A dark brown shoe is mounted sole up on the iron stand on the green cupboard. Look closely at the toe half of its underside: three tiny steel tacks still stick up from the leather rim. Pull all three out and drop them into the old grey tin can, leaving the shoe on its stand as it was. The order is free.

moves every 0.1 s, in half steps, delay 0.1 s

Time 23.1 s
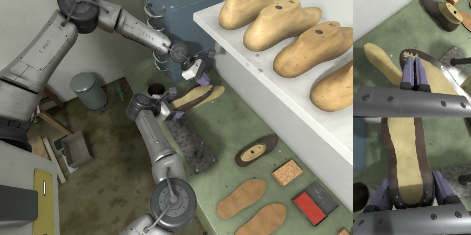C561 R496652346566564540551500414070e497610253 L528642370565572475466499406002e427569380

L517466514
L519460515
L520454516
L522448517
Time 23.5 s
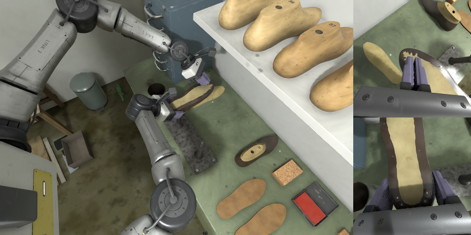C561 R496652346566564540551501414070e497610253 L528641369564573474465497406002e428568380

L524444519
L519456515
hold
hold
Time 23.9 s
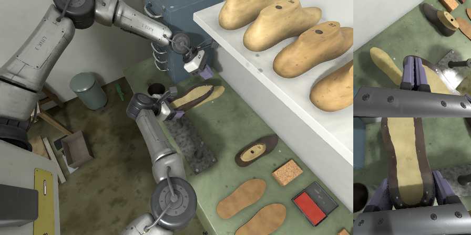C561 R496652346566565539551500414070e497610253 L531634371566571476466500406002e427565379

hold
L486494503
L465492505500498500500
L440498513500492500500
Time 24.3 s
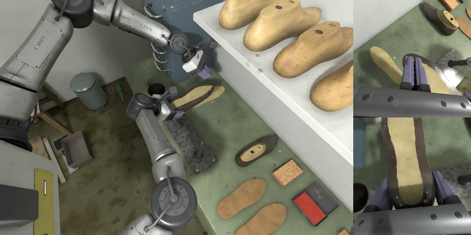C561 R496652346566565539551500414070e497610253 L527633372567571477467500406002e424563380

L423508517500486500500
L412522522500482500500
L413532525501478503500
L416542527501476503500
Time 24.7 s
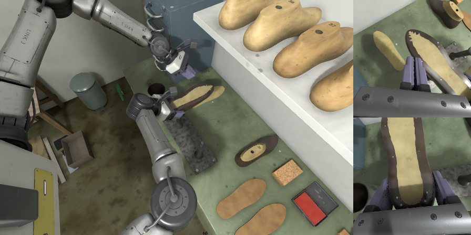C561 R496652346566565539551500414070e497610253 L508638376569571485479500402002e411556382

L420548528501476503500
L425556529501476503500
L429560526502476501500
L431564526502476501500
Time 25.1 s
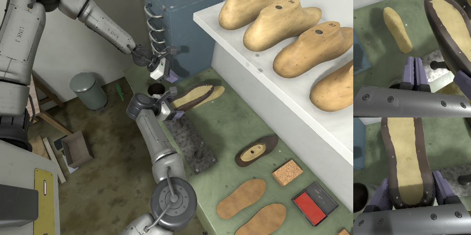C561 R496652346566565539551500414070e497610253 L491650381569572498497500400002e407554383

L434566525501478503500
L439564521499478502500
L449560518500480500500
L464546514502486501500
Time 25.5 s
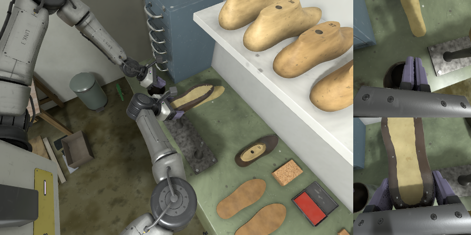C561 R496652346566565539551500414070e497610253 L477664385568573509514500401002e405560385

L479530510502490501500
L492512504
L501502503
hold
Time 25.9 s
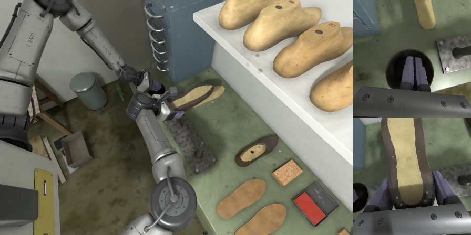C561 R496652346566565539551500414070e497610253 L473669386567573513518500402002e406562386

hold
L505496503500500500522
hold
hold
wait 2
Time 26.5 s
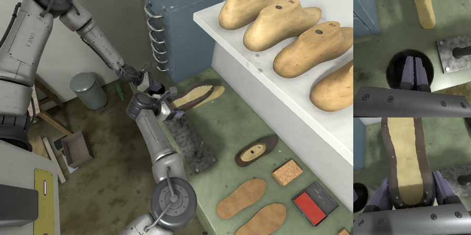C561 R496652346566565539551500414070e497610253 L473669386567573513518500402011e406562386

hold
hold
hold
hold
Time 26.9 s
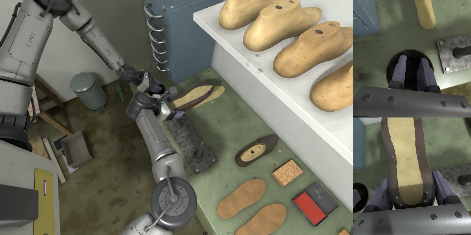C561 R496652346566565539551500414070e497610253 L473669386567573513518500402024e406562386

hold
L513480502500504500500
L523460501500510500500
L541436497499516497500
